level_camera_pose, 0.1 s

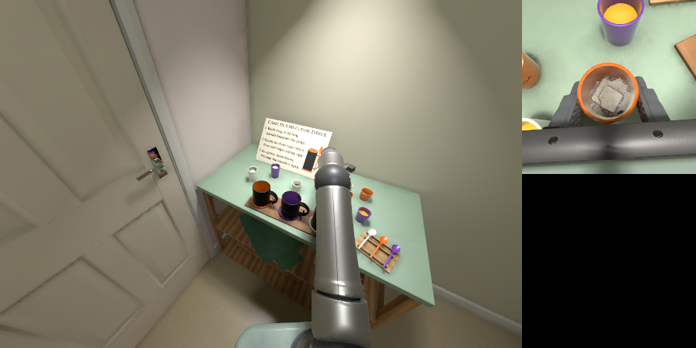R 412 615 585, 40 77 -50, -78 0 -63, 52. Camera 668, 0 63 78, 100 0 0
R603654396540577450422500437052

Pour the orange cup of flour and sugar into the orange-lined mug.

R602651396540577450422500438043
